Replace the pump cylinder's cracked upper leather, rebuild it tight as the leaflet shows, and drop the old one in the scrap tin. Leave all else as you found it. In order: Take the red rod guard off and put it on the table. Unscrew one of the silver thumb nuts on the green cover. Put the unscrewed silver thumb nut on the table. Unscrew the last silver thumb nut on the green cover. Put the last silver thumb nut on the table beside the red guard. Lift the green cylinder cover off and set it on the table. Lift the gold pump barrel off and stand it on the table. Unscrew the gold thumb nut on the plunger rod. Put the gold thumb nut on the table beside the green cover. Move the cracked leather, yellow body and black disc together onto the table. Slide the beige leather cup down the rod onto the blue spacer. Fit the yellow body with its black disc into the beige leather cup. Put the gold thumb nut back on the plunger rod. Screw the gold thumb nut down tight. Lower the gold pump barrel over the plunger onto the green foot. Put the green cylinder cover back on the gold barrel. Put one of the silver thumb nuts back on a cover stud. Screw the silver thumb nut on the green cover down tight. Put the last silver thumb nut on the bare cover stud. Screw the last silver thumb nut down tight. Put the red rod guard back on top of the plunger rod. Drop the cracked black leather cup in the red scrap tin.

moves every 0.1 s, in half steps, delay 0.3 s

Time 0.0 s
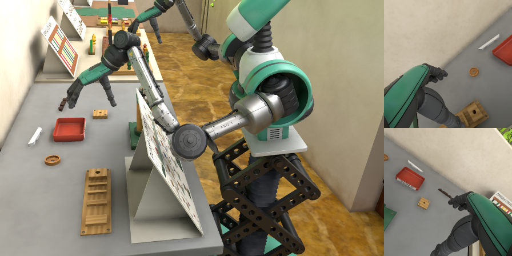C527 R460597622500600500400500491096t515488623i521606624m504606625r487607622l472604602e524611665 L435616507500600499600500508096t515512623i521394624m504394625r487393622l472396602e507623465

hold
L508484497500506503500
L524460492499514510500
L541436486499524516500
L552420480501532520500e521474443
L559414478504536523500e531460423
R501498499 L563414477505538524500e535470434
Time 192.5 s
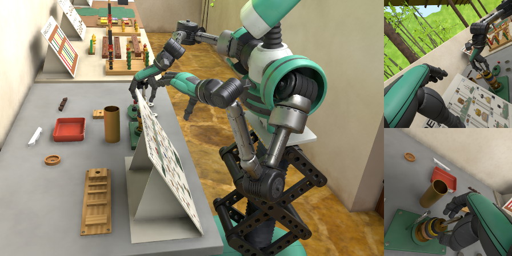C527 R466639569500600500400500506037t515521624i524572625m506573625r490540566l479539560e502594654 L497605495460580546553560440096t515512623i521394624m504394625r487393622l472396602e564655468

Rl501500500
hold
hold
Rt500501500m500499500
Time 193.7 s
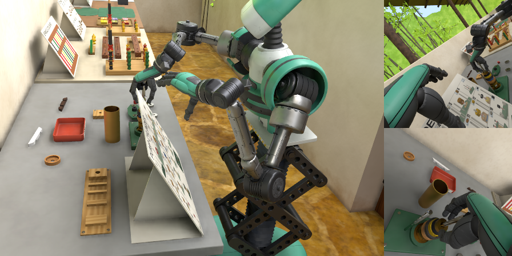C527 R465640569498600502400498506024t515527624i524566625m506565625r490540566l479539559e502594653 L498605495460580546553560440096t515512623i521394624m504394625r487393622l472396602e564655468

R504520498496470496500t500503500r500500498l501501498
R506520497496430496500t500505499i500497500m500498500r500501498l501501498
R501518501496406496500m500497500r500501498l501501498e550510572
R500518503497398497500t500503499r500501498e549506562
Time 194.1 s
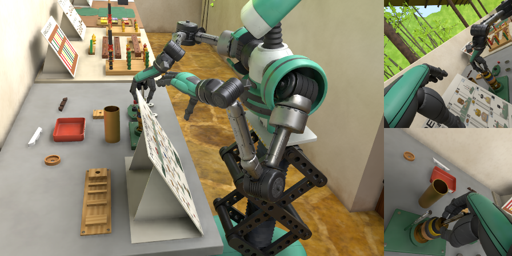C527 R466640569499600502400499497017t515531624i523564625m506563625r490540563l478539557e503595655 L498605495460580546553560440096t515512623i521394624m504394625r487393622l472396602e564655468

R501516501497398500500r500500498l500500498
R501516501497402500500t500502500i500498499m500497499r499501498
R501516501497406497500t500501500i500499499m500498499
R501516501497406497500t500500501m501499500
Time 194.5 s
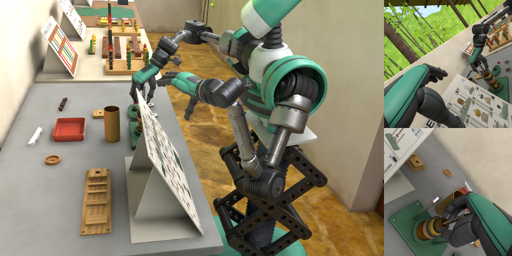C527 R466640569500600501427500432017t515532623i524564625m506563625r490541560l479540555e512596667 L498604495460580545553560440096t515512623i521394624m504394625r487393622l472396602e564655468

R500514500499418499500t500499501i500500501r500499501l500500501
R500512500499454499500t500501500i500499500r500499502
R501508501t499500500
R501504501t499499501i499500500l501500501
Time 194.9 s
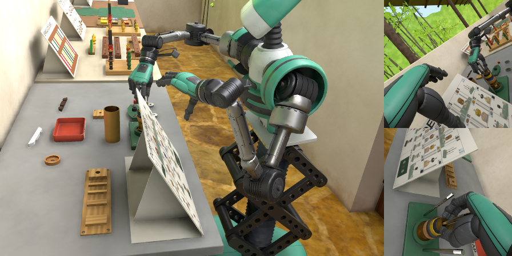C527 R466640569499600500484500401017t516532623i524564625m506564625r490542559l478540554e510599665 L497605495460580546553560440096t515512623i521394624m504394625r487393622l472396602e564655468

R501500501r500500501
R501496501t500498500i500501500m500499499l501500501
R501494501t500498500r500500502
Rl500499501
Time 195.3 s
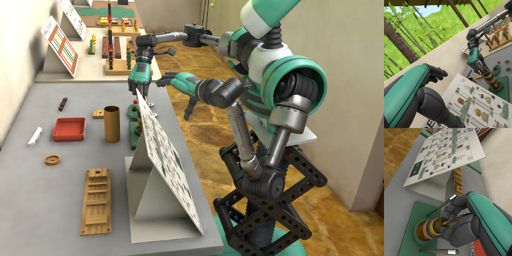C527 R466640569500600500490500400017t515531624i523564625m507563625r490541561l479540556e510599665 L497605495460580546553560440096t515512623i521394624m504394625r487393622l472396602e564655468

Rt500498500m500502500r500499503l500499503
R500498500m500503500r500499503
Rr500500502
Rm500501500r500500501
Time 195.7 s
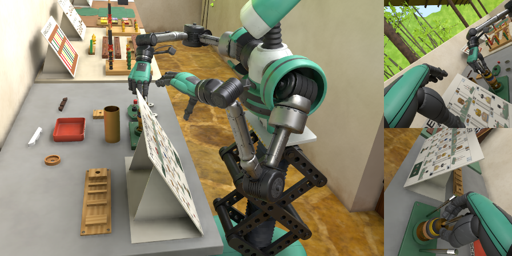C527 R466639569500600500490500400020t515529624i524565625m507564625r490541564l478539557e510599665 L497605495460580546553560440096t515512623i521394624m504394625r487393622l472396602e564655468

Rt500497500i500503500m500502500
Rt500495500i500505500m500504500
hold
hold
hold
